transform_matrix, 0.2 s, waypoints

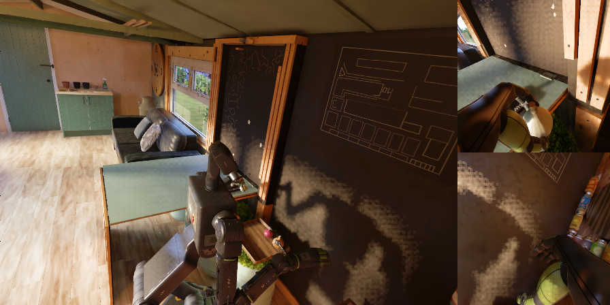R 488 -281 931, 77 7 -63, 63 -19 75, 70, tips 15 4 124, 21 89 125, 4 90 125, -12 90 122, -28 92 108. L 457 538 849, 45 0 -90, -30 -94 -15, 50, tips 15 -10 125, 24 -75 126, 6 -75 125, -10 -42 56, -22 -42 51. Base. Camera -279 -902 1761, 35 86 -37, 94 -33 11
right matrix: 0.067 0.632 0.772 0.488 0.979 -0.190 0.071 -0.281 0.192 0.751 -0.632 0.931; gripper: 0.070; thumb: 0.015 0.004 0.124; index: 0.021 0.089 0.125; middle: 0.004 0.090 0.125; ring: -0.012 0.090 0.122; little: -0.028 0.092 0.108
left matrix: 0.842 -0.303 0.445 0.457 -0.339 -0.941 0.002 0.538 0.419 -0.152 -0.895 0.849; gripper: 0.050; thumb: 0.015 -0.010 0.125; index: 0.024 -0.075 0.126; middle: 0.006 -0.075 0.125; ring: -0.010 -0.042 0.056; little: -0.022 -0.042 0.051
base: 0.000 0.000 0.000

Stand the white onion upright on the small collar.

right matrix: 0.067 0.632 0.772 0.488 0.979 -0.191 0.071 -0.281 0.193 0.751 -0.632 0.930; index: 0.021 0.090 0.125; middle: 0.004 0.089 0.126; little: -0.028 0.091 0.109
left matrix: 0.861 -0.245 0.445 0.449 -0.291 -0.956 0.036 0.595 0.417 -0.160 -0.895 0.851; gripper: 0.035; thumb: 0.016 -0.023 0.124; index: 0.024 -0.068 0.125; middle: 0.006 -0.067 0.123; ring: -0.011 -0.042 0.056; little: -0.021 -0.042 0.051
